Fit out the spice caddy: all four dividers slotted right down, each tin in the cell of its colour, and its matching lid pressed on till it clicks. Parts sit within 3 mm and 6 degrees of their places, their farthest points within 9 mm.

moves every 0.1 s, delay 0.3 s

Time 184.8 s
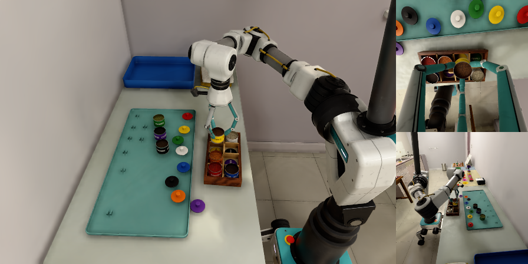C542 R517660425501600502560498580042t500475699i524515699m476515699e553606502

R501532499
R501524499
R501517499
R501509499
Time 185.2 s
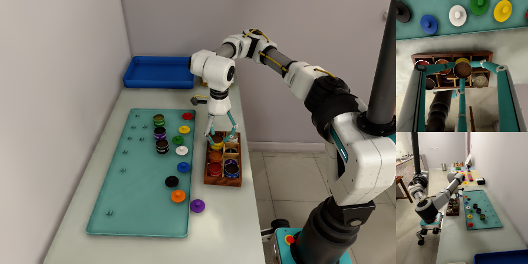C542 R517670425501600502560498580042t500475699i524515699m476515699e554609502

hold
hold
R501500499500499500500
Ri474487491m525486491
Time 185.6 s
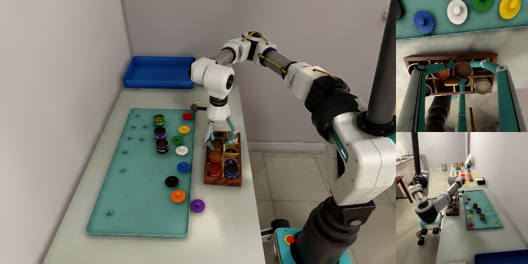C542 R517676425501600502560498580042t500475699i524515699m476515699e554611503

hold
R501499499500500500500
Rt500508498i487493497m513493497
Rt500499500i500499500m501500500
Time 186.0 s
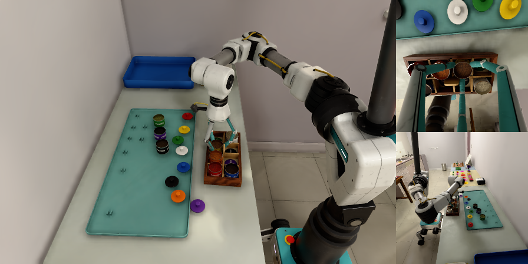C542 R517676425501600502559498580042t500475699i524515699m476515699e555611503

Ri501500500m499501500
Rt500499500i501500500m499501500
Rt500498500i501501500m499501500
Rt500497500i502501500m498501500
Rt500492500i505503500m495502500
Ri504502500m496502500
Ri503500500m498501500
